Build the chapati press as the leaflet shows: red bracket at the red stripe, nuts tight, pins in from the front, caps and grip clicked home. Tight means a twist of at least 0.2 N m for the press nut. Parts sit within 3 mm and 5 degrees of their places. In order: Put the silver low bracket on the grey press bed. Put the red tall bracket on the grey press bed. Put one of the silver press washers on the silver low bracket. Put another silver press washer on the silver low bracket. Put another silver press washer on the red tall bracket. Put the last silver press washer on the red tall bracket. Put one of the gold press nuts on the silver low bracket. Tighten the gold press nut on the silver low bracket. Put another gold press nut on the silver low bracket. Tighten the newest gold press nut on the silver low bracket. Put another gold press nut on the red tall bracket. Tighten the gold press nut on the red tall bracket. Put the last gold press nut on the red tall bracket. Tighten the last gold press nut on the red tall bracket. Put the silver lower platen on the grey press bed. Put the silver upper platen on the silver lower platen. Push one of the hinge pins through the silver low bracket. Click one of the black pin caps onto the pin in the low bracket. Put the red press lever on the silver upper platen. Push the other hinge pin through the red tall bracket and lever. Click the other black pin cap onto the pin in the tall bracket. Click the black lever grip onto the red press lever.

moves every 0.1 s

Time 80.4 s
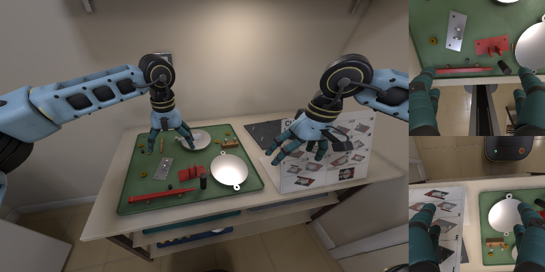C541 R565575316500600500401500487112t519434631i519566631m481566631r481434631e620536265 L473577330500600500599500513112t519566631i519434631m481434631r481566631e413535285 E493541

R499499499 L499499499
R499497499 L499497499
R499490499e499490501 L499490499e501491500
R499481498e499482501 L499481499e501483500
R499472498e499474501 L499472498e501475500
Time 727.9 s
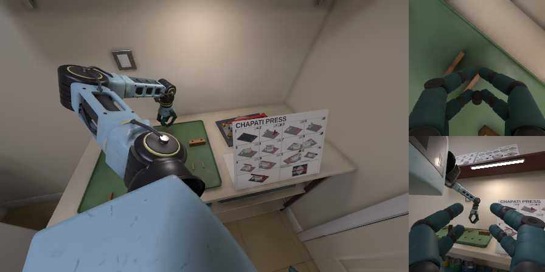C546 R548609242454450573586494550036t519474631i519526631m481526631r481473631e586583150 L449623397485599509568504574004t518510631i519490631m481489629r481512629e427539328 E563546

L547464502473525472500
L542461496473524474500
L530470495480517482500
L516482495489510489500
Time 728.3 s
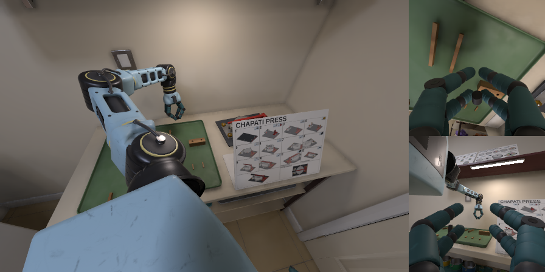C546 R548609242454450573586495550036t519474631i519526631m481526631r481473631e586583149 L462612397510598482584501555004t518510631i519490631m481489629r481512629e432545334 E563546

hold
hold
hold
L500499499
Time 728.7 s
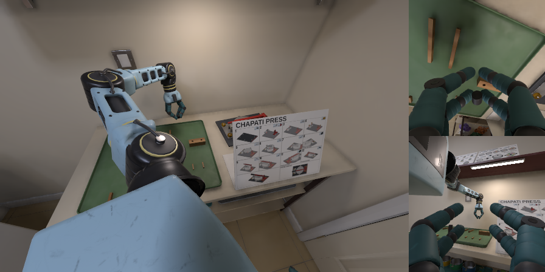C546 R548609242454450573586494550036t519474631i519526631m481526631r481473631e586583150 L463611396512597480585500553004t518510631i519490631m481489629r481512629e433545335 E563546

B502500499
B509500496
B519501491
B529501487
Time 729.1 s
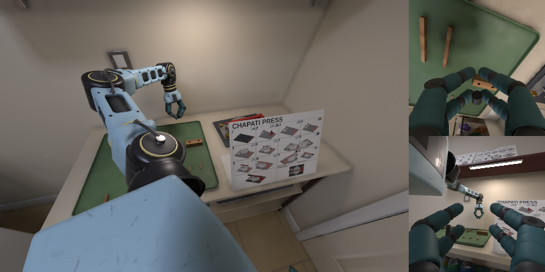C546 R549609242454450573586494550036t519474631i519526631m481526631r481473631e587583150 L464611397513597480585500553004t518510631i519490631m481489629r481512629e433545335 E563546

B538501483
B546501479
B553502475
B558502473
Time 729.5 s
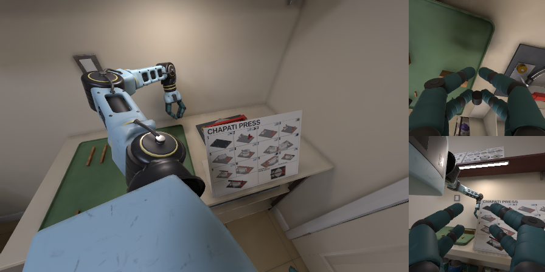C546 R548609242454450573586494550036t519474631i519526631m481526631r481473631e585583149 L463611396512597480585500553004t518510631i519490631m481489629r481512629e430545333 E563546

B562501471
B564501470
B565501470
B564502471
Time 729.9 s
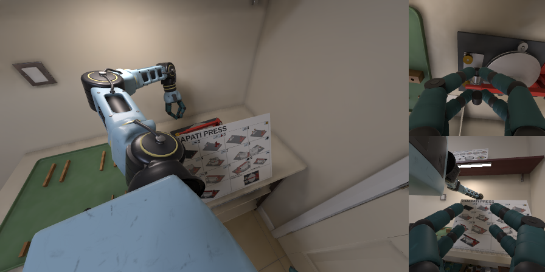C546 R548609242454450573586495550036t519474631i519526631m481526631r481473631e584582149 L463611396512597480585500553004t518510631i519490631m481489629r481512629e429545333 E563546

B561502472
B556501474
B550501477
B542501481
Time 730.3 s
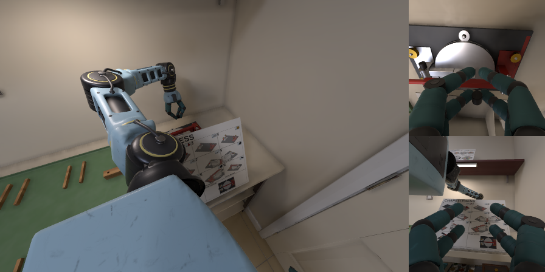C546 R548609242454450573586495550036t519474631i519526631m481526631r481473631e584582148 L463611396512597480585501553004t518510631i519490631m481489629r481512629e430545333 E563546

B534501484
B524501489
B514501493
hold
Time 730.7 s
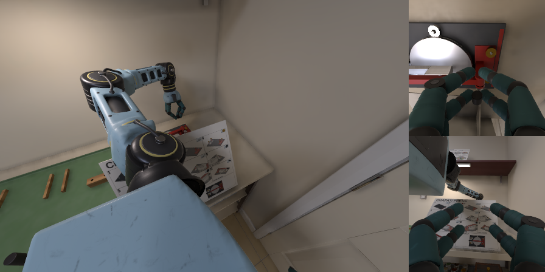C546 R547609242454450573586495550036t519474631i519526631m481526631r481473631e585582149 L462611396512597480585501553004t518510631i519490631m481489629r481512629e431545334 E563546

hold
hold
hold
hold
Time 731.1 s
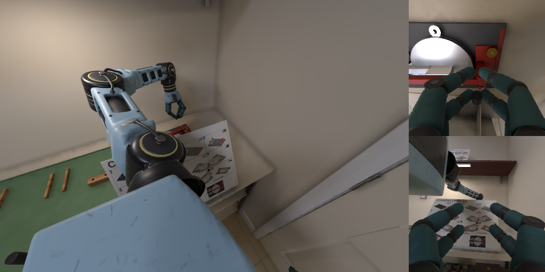C546 R548609242454450573586494550036t519474631i519526631m481526631r481473631e587583150 L463611396512597480585500553004t518510631i519490631m481489629r481512629e433545335 E563546

hold
hold
hold
hold
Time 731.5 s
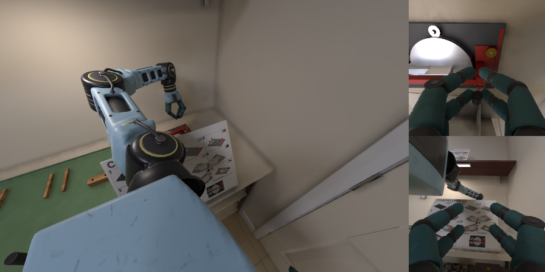C546 R548609242454450573586494550036t519474631i519526631m481526631r481473631e586583150 L463611396512597480585500553004t518510631i519490631m481489629r481512629e433545335 E563546

hold
hold
L500514504
L499529509
L499538511
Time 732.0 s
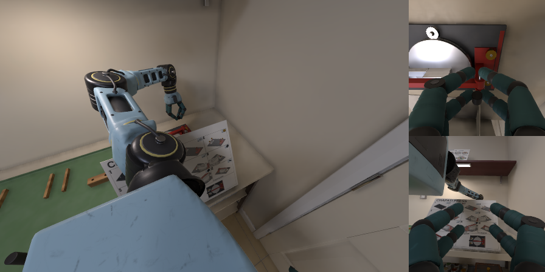C546 R548609242454450573586494550036t519474631i519526631m481526631r481473631e586583150 L463615398512597480585500553004t518510631i519490631m481489629r481512629e435546337 E563546

L499537509
L500531505
L500524501
L500515499
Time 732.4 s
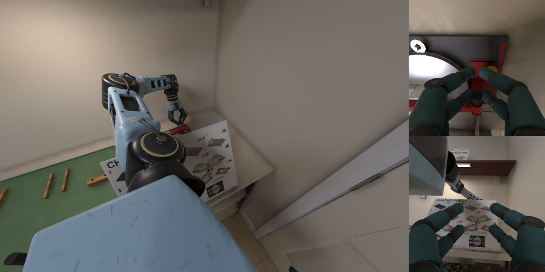C546 R548609242454450573586494550036t519474631i519526631m481526631r481473631e586582149 L463626400512597479585501553004t518510631i519490631m481489629r481512629e439549340 E563546

hold
L500501499500500499500
hold
hold
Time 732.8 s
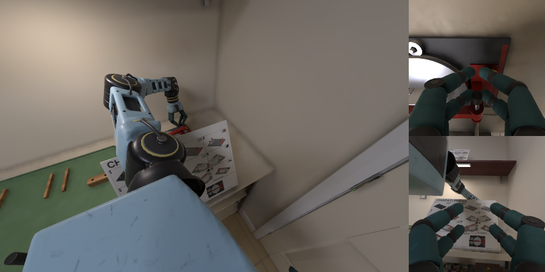C546 R548609242454450573586494550036t519474631i519526631m481526631r481473631e586583149 L463628400513597479585500553004t518510631i519490631m481489629r481512629e440550341 E563546

hold
L500499498
L500499497501500501500
L501499496
L501499495
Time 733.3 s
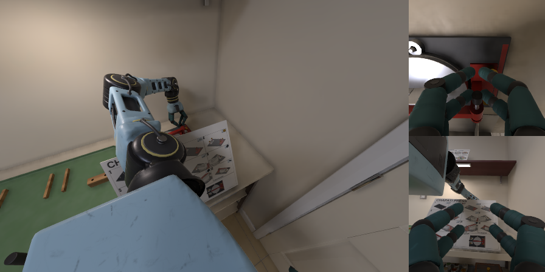C546 R548609242454450573586494550036t519474631i519526631m481526631r481473631e586583149 L463628400512597480585500553004t518510631i519490631m481489629r481512629e440549340 E563546

L502499495
L502499494
L502499494
L503499493
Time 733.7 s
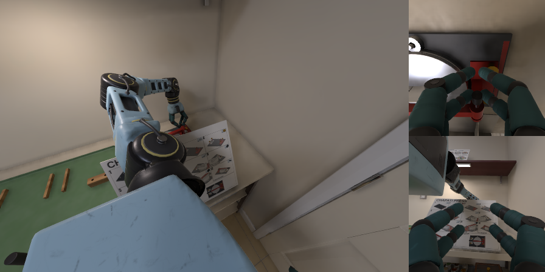C546 R548609242454450573586494550036t519474631i519526631m481526631r481473631e586583150 L464628398512597480585500553004t518510631i519490631m481489629r481512629e438549340 E563546

L503499493
L503499493
L502499494
hold
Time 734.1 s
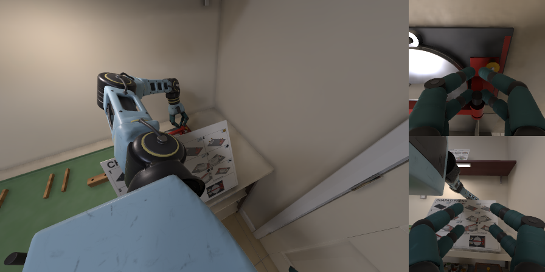C546 R548609242454450573586494550036t519474631i519526631m481526631r481473631e586583150 L465628397512597480585500553004t518510631i519490631m481489629r481512629e437548339 E563546

hold
hold
L500499499m500511495r500488495
Lm500504499r500496499
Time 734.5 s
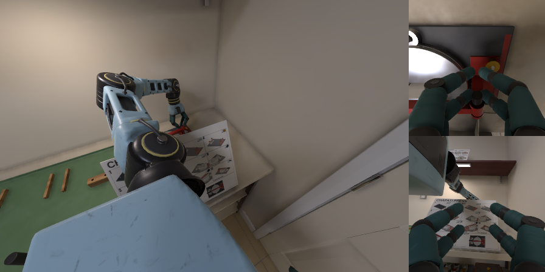C546 R548609242454450573586494550036t519474631i519526631m481526631r481473631e586583150 L466628396512597480585500553004t518510631i519490631m481488629r481512629e437548339 E563546

Lt500501500i500499500m500499500r500501500
Lt500504500i500496500m500497500r500503500
Lt500506500i500494500m500495500r500505500
Lt500511500i500489500m500488501r500512501
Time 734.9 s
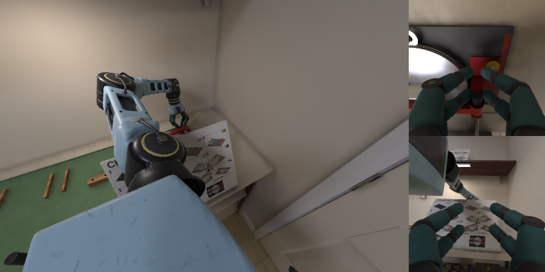C546 R548609242454450573586494550036t519474631i519526631m481526631r481473631e586583150 L466628396512597480585500553012t518514631i519486631m481484629r481516630e437548339 E563546

Lr500510501
Lm500495501r500504501
Lm500500501
hold
hold
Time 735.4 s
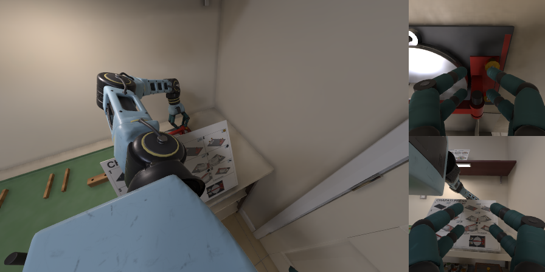C546 R548609242454450573586494550036t519474631i519526631m481526631r481473631e586583150 L466628396512597480585500553027t518522631i519478631m481478631r481522631e437548339 E563546

hold
L500486499t500512500i500488500m500488500r500512500
L500474498500502500500t500524500i500476500m500476500r500524500
L500471496500510500500t500525500i500475500m500475500r500525500
L500476493500519500500m500482500
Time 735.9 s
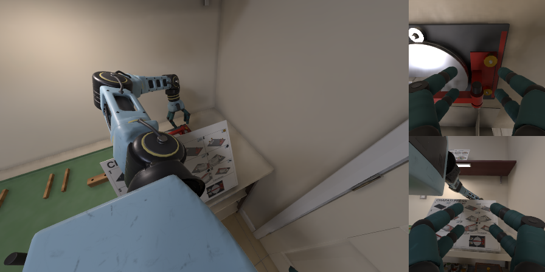C546 R548609242454449573586494550036t519474631i519526631m481526631r481473631e586583149 L466622396511597480586500550065t518542632i519461632m481461631r481540631e436546338 E563546

L501485492500528500500e498501498
L502490491501534499500
L503494490500538499500
L502495488500540500500
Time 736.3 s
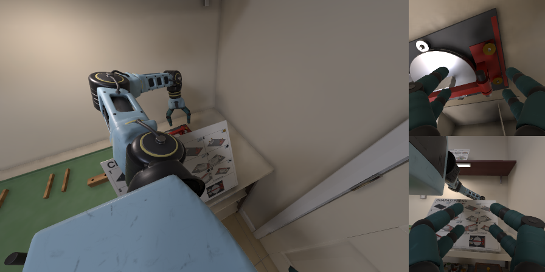C546 R548609242454450573586494550036t519474631i519526631m481526631r481473631e586583150 L466619394504597478599499517080t518549631i519452631m481452631r481548631e435546337 E563546

L502495488500540500500
L502495488501540500500
L502495488501540499500
L502495488501540500500
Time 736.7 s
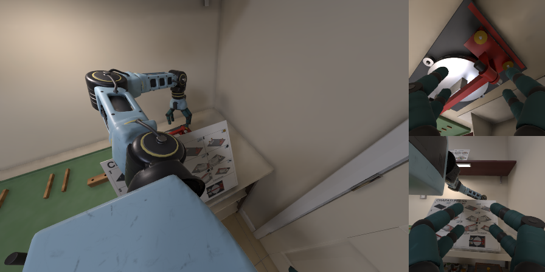C546 R548609242454449573586494550036t519474631i519526631m481526631r481473631e586583150 L467617390494598479595500470081t518549631i519452631m481452631r481548631e434545336 E563546

L502495488500541500500e494498494
L502495488500540500500e494498494
L502496488500540499500e493500494
L502496488500538499500
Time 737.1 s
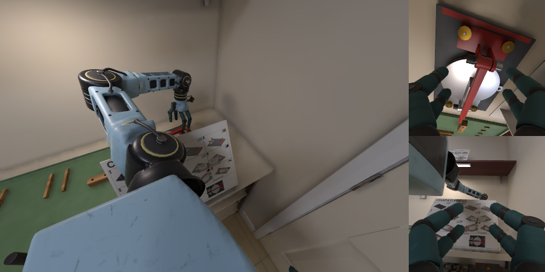C546 R548609242454450573586494550036t519474631i519526631m481526631r481473631e586582150 L467616387485598485571500430081t518549631i519452631m481452631r481548631e432544334 E563546

L501497491500527500500
hold
L500498498500505500500
hold
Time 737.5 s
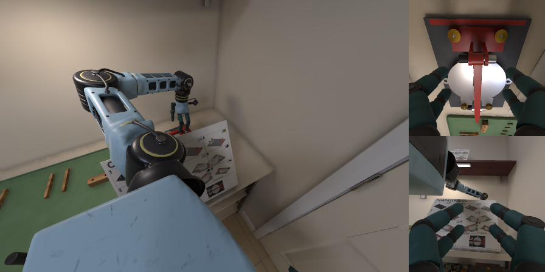C546 R548609242454449573586494550036t519474631i519526631m481526631r481473631e586583150 L468615385482598489553500415081t518549631i519452631m481452631r481548631e431544333 E563546

hold
hold
L499511498
L500523498500499500500
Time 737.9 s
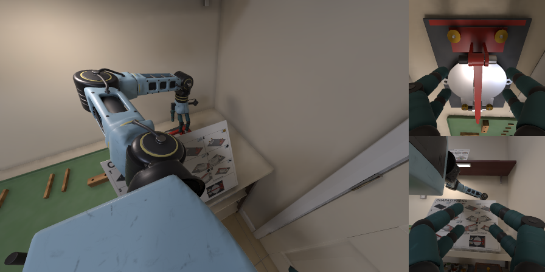C546 R548609242454450573586494550036t519474631i519526631m481526631r481473631e586583150 L468617385482598489552500415081t518549631i519452631m481452631r481548631e431544333 E563546

L500528499
L500524499
L499514499
hold
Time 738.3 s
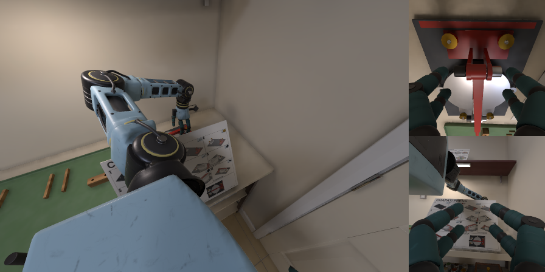C546 R548609242454450573586495550036t519474631i519526631m481526631r481473631e586583150 L468625385482598488553499415081t518549631i519452631m481452631r481548631e433545335 E563546

hold
hold
hold
Lt500489500i500511500m500511500r500487500
hold
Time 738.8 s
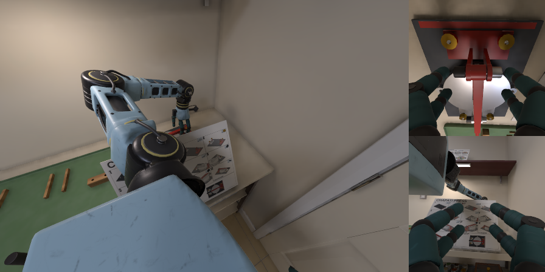C546 R548609242454450573586494550036t519474631i519526631m481526631r481473631e586583150 L468625385482598488553500415072t518544631i519456631m481456631r481544631e433545335 E563546

Lt500489500i500511500m500511500r500488500
Lt500497500i500505500
Lt500488498i500519497m500519497r500481497
Lt500476495i500536490m500535490r500466490
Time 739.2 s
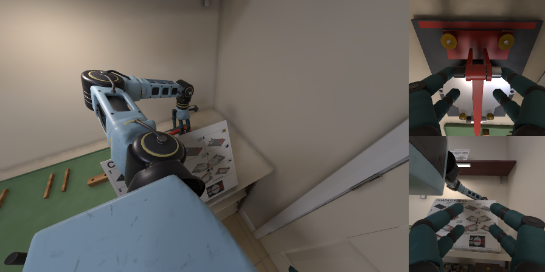C546 R548609242454450573586494550036t519474631i519526631m481526631r481473631e586583150 L468625385482598488553500415060t518538631i519463631m481470631r481528630e433545335 E563546

Lt500467491i500547482m500543482r500457482
Lt500496500i500503500m500489502r500512502
Lt500496500i500503500m500475506r500525506
Lm500468507r500534507
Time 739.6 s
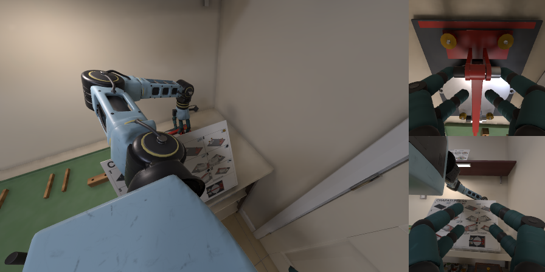C546 R548609242454449573586494550036t519474631i519526631m481526631r481473631e586583150 L468625385482598488553500415060t518538631i519462631m481474630r481526630e433545335 E563546

Lt500494500i500505500m500481503r500520503
Lt500493500i500506499m500495500r500505500
Lt501492500i500507500m500502500r500497500
Lt501491500
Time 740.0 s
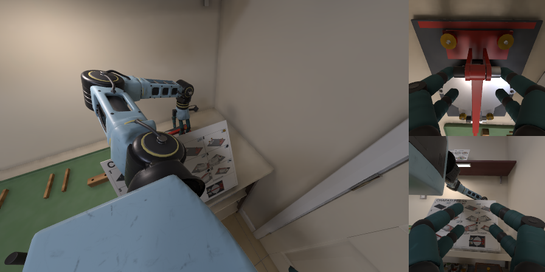C546 R548609242454449573586494550036t519474631i519526631m481526631r481473631e586583150 L468625385482598489553500415060t519538631i519462631m481464631r481536631e433545335 E563546

Lt501501500i500498500m500492500r500506500
Lt500503500i500497500r500508500
Lt500504500i500496500
Lt499503500i500496500
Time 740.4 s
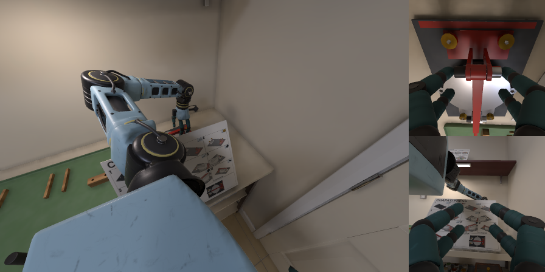C546 R548609242454450573586494550036t519474631i519526631m481526631r481473631e586583150 L468625385482598489553500415066t519541631i519459631m481457631r481543631e433545335 E563546

Lt499503500i500496500
hold
hold
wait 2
L500481498t500489500i500511500m500512500r500489500
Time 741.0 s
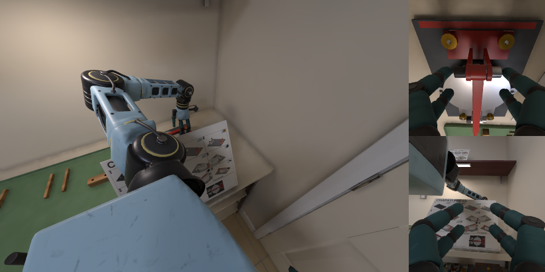C546 R548609242454450573586494550036t519474631i519526631m481526631r481473631e586583150 L468625385482598488553500415071t518543631i519457631m481456631r481543631e433545335 E563546

L500463498
L499448498t500490500i500511500m500511500r500489500
L499446498t500492498i500512498m500512498r500488498e492495491
L499461498500500500500t500481495i500529492m500529492r500471492e495499495
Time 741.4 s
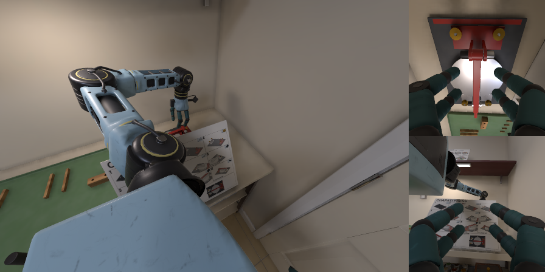C546 R548609242454449573586494550036t519474631i519526631m481526631r481473631e586583150 L468609385483598489553500415043t518530631i519471631m481471631r481529631e430542332 E563546

Lt500499500i500501500m500501500r500499500
Lt500504501i500494501m500494501r500506501
L499498499m500486503
hold
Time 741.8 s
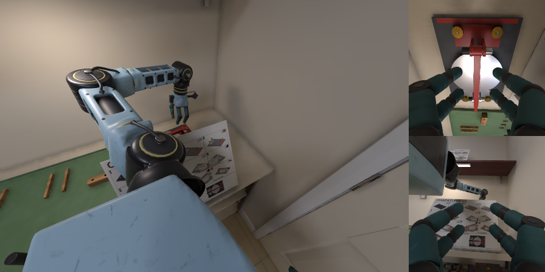C546 R548609242454450573586494550036t519474631i519526631m481526631r481473631e586583150 L468606385483598489553500415043t518530631i519471631m481471631r481529631e429543331 E563546

hold
hold
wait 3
B497500502
B488499507
